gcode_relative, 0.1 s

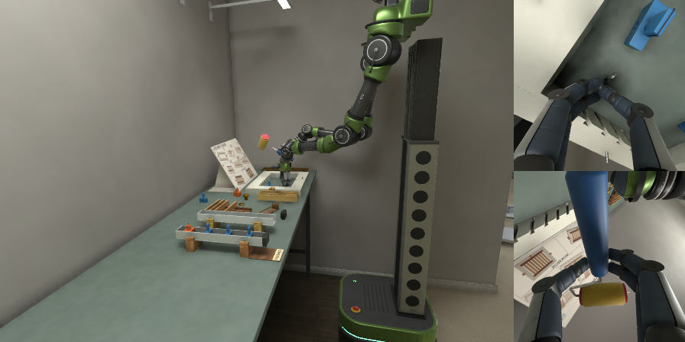R 618 -223 193, 56 79 -27, -43 55 72, 22, tips 0 -21 144, 12 18 146, -12 18 146. L 562 -47 25, 0 0 -100, 61 -79 0, 0, tips 0 7 145, 12 -6 147, -12 -5 146. Base. Camera 214 1616 507, 29 -93 -23, -96 -29 -4

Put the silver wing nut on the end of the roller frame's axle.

T1 G91 G1 X0.0 Y0.0 Z0.0 A0.0 B0.0 C0.0 S6.8
T2 G91 G1 X0.2 Y-0.2 Z13.2 A0.0 B0.0 C-0.2 S0.0
T2 M100 (thumb) 0.0 -1.5 -0.1
T2 M100 (middle) 0.0 1.6 0.1
